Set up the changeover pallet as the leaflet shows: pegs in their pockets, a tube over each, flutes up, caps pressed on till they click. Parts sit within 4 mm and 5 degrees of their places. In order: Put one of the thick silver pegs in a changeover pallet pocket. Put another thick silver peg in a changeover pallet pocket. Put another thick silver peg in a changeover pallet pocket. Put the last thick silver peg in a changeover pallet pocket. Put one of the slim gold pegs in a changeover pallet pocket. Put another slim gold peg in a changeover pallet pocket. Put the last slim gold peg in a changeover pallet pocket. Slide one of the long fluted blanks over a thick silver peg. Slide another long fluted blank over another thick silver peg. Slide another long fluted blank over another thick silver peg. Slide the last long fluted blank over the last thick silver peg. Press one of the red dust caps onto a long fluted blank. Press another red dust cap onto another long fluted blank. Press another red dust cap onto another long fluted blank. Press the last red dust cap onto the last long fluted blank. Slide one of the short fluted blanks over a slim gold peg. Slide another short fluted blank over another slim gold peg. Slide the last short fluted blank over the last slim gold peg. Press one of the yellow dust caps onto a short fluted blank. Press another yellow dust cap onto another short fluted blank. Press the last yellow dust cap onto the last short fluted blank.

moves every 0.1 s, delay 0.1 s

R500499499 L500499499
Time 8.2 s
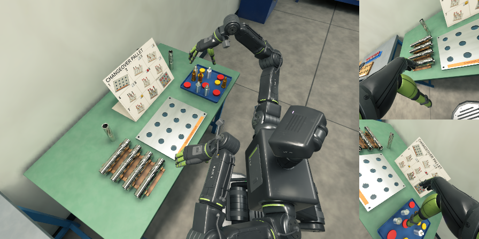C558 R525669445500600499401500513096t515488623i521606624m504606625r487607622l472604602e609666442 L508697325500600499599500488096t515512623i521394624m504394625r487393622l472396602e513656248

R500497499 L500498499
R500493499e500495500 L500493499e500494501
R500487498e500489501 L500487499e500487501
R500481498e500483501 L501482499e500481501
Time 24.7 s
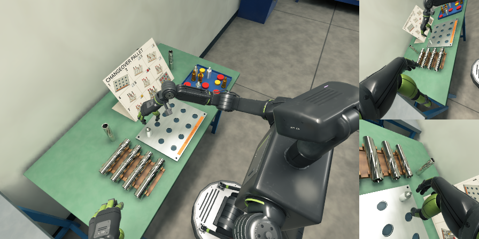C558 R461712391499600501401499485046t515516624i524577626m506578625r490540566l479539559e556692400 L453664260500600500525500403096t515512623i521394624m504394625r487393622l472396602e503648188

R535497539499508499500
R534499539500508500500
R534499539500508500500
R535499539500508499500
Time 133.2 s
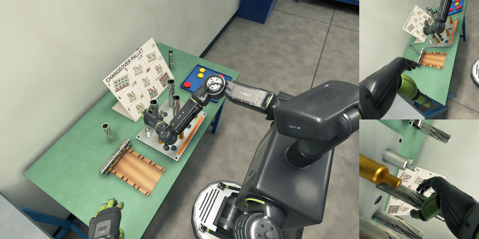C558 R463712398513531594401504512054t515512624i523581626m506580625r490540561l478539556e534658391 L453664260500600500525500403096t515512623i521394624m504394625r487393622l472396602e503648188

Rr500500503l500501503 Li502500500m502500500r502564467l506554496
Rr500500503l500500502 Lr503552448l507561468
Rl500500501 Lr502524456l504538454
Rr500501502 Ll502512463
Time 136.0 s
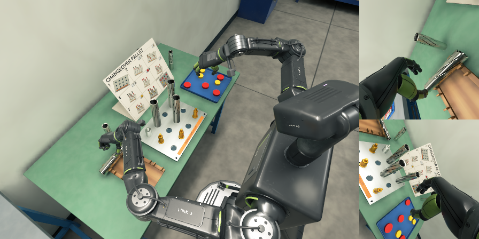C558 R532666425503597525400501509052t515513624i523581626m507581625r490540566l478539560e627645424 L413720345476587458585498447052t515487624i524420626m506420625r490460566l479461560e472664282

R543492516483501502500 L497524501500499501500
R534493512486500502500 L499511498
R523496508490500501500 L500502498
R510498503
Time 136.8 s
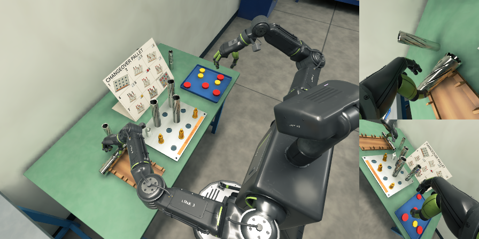C558 R550664432500600500400500509052t515513624i523581626m507581625r490540566l478539560e640649419 L412729346475587457586500449052t515487624i524420626m506420625r490460566l479461560e474667285

hold
R500499497 L500498498
hold
L500499498
R500499498
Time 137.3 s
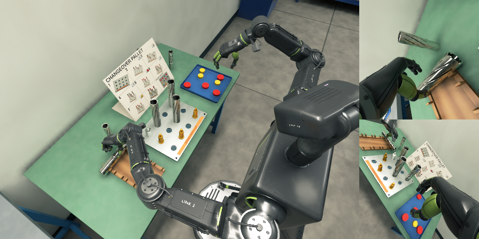C558 R550664431500600500400500509052t515513624i523581626m507581625r490540566l478539560e640649419 L412729346475587457586500449052t515487624i524420626m506420625r490460566l479461560e474667285

hold
L501500498
L502510497500500501500e502503502
L502522496499500501500e505508505
L502526497
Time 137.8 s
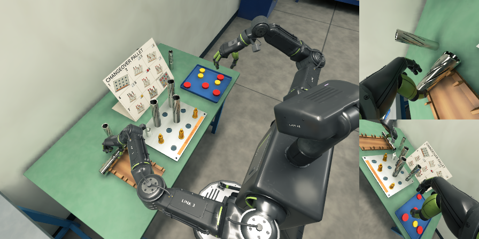C558 R550664431500600500400500509052t515513624i523581626m507581625r490540566l478539560e640649419 L412734345474586456586500449052t515487624i524420626m506420625r490460566l479461560e475669286

L501524498
L501514498
L501504499
hold
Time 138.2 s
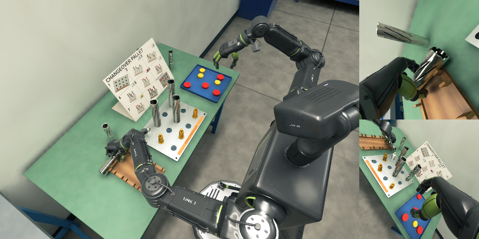C558 R550664431500600500400500509052t515513624i523581626m507581625r490540566l478539560e640649419 L413741345474586456586500448052t515487624i524420626m506420625r490460566l479461560e477673287

hold
L500499498t500494500i500505500m500504500
hold
Li500505500m500504500
Lt500496500i500506500m500504500
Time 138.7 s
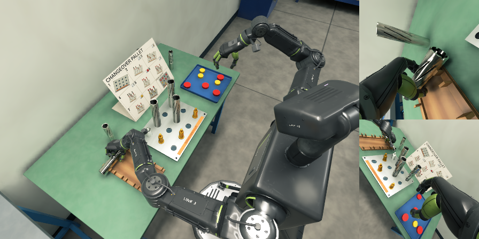C558 R550664431500600500400500509052t515513624i523581626m507581625r490540566l478539560e640649419 L412741345474586456586500448042t515482624i524425626m506424625r490460566l479461560e477673287

Lt500496500i500505500m500504500
Lt500496500i500506500m500504500
Lt500496500i500506500m501504500
Lt500501500i500506500m501504500
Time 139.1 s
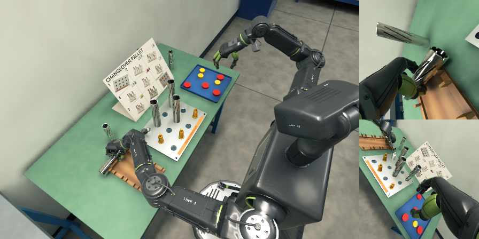C558 R550664431500600500400500509052t515513624i523581626m507581625r490540566l478539560e640649419 L412741345474586456586500448033t515478625i524432626m506428625r490460566l479461560e477673287

Li500506500m500499500
Lt500488497i499505498m499505498r500500499l500500499
Lt502474493i498511496m499511496r500500497l501500497
Lt503464487i498517493m499516494
Lt503466488i498517494r500500497l501499497
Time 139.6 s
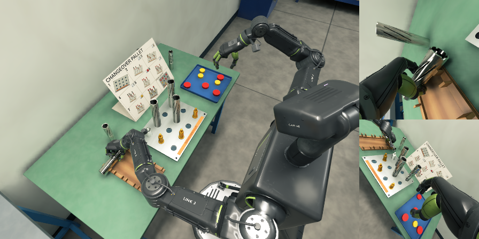C558 R550664431500600500400500509052t515513624i523581626m507581625r490540566l478539560e640649419 L412741345474586456586500448029t516476624i523434625m506429625r490460564l479461558e477673287

Li498516495m500517494r500500497l501500497
Lt500480493i498510497r500500497l501500498
Li498510497l500500498
Lt498478492r500499497l500500498
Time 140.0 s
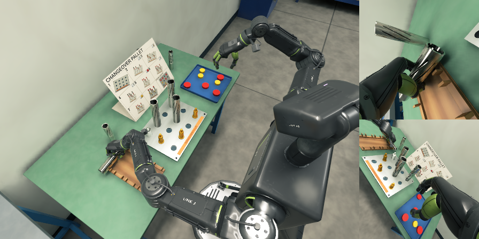C558 R550664431500600500400500509052t515513624i523581626m507581625r490540566l478539560e640649419 L412741345474586456586500448013t518467622i523442623m507436623r490460561l479461555e477673287

Lt498477491l500500498
L501495499t498476490i499510497r500499497l500499498
L501485499501500500500t499476490
L503473500502500499500
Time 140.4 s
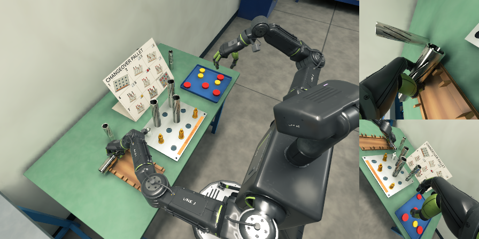C558 R550664431500600500400500509052t515513624i523581626m507581625r490540566l478539560e640649419 L412740345474586456586500448012t517466622i523442623m507437623r490458558l479460552e476672286

L508464505506500496500t499476490m499511495r500499498l500499499
L514462510511500494500
L517467513514499492500
L518474513516499491500e493490488
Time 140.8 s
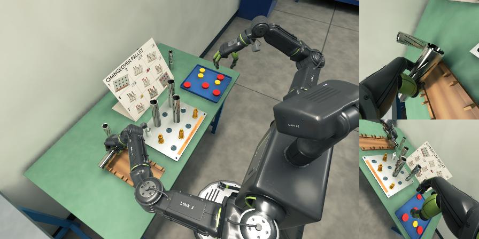C558 R550664431500600500400500509052t515513624i523581626m507581625r490540566l478539560e640649419 L417727349479592467586501449011t517466622i523442623m506437623r490456556l478459551e472666280

L518477514516499491500t498477490l500499500e495493488
L518478513516499491500e496496488
L518480512516499491500e497500487
L517480512516499491500e497499490
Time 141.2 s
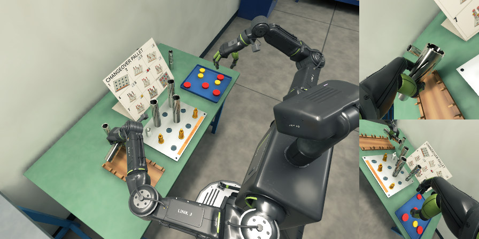C558 R550664431500600500400500509052t515513624i523581626m507581625r490540566l478539560e640649419 L425719356493599490587501450011t517466622i523442623m506437623r490456556l478458551e470664273

L517480512516500491500
L517478512516500491500
L517480512516499491500
L517480512516499491500t497477491i499509497m499511495
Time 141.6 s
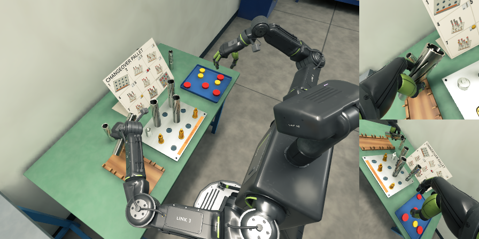C558 R550664431500600500400500509052t515513624i523581626m507581625r490540566l478539560e640649419 L433711363506599514587501451011t516466622i523442623m506437623r490456556l478458551e469665269

L517481512516499491500
L517481512516499491500
L517481511516500491500
L517482512516500491500
